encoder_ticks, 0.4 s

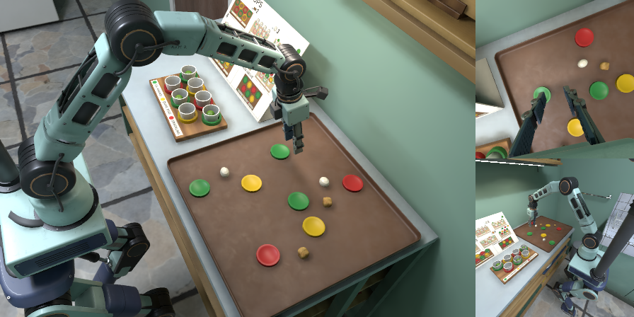R joints 4 35 -2 84 1 49 -1, 642 -57 108, 21 -3 -98, -9 -100 1, 45. Torso joints 289. Base. Camera 135 -652 918, 31 57 -76, 89 -45 4
2092,2443,2028,3002,2057,2610,2041,45,289,0,0,2048

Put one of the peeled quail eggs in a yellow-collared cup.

2209,2550,2070,2828,2072,2681,1843,45,289,0,0,2048
